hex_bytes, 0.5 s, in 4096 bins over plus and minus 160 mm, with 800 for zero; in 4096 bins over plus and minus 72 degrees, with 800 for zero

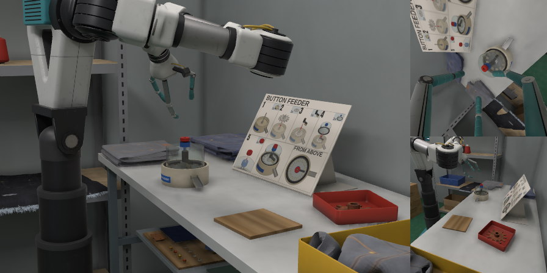R -85 201 1712, 20 73 65, -87 44 -22, 79, tips 0 -46 200, 40 23 200, -40 23 200. Base. Camera 467, 0 17 98, 100 0 0

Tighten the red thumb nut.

done
